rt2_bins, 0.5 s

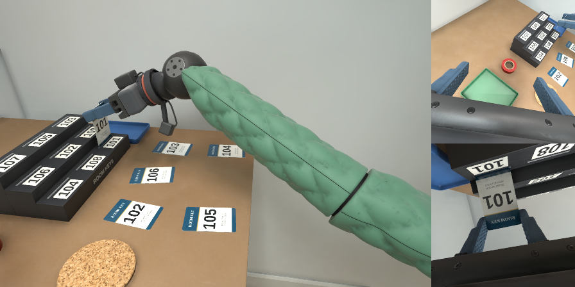R 954 -43 112, 77 51 -38, -55 84 1, 53. L 745 319 211, 71 -34 -62, -46 -89 -4, 110. Camera 410 195 338, 58 -64 -50, -75 -67 -1

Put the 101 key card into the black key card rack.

0 129 128 110 127 130 128 138 128 128 128 128 128 128 0
